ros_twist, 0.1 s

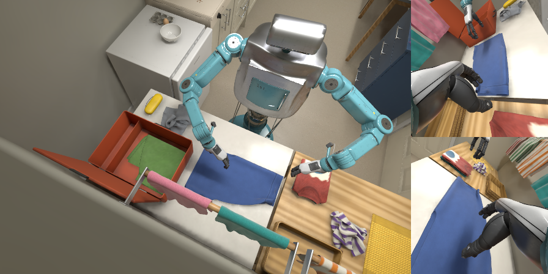R 535 -90 160, 0 0 -100, 29 96 0, 93, tips 15 -7 124, 21 101 125, 4 101 125. L 432 302 184, 0 0 -100, -58 82 0, 50, tips 15 -14 124, 21 -80 126, 4 -79 125. Base. Camera 918 -1 1278, -38 -17 -91, -43 90 2

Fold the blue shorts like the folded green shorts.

right_twist: {linear: {x: 0.045, y: 0.159, z: -0.122}, angular: {x: 0.01, y: -0.05, z: 0.51}}
right_gripper: {position: 0.093}
right_thumb: {thumb_x: 0.000, thumb_y: 0.000, thumb_z: 0.000}
right_index: {index_x: 0.000, index_y: 0.000, index_z: 0.000}
right_middle: {middle_x: 0.000, middle_y: 0.000, middle_z: 0.000}
left_twist: {linear: {x: 0.000, y: 0.000, z: 0.000}, angular: {x: 0.00, y: 0.00, z: 0.00}}
left_gripper: {position: 0.050}
left_thumb: {thumb_x: 0.000, thumb_y: 0.000, thumb_z: 0.000}
left_index: {index_x: 0.000, index_y: 0.000, index_z: 0.000}
left_middle: {middle_x: 0.000, middle_y: 0.000, middle_z: 0.000}
cmd_vel: {linear: {x: 0.000, y: 0.000}, angular: {z: 0.00}}
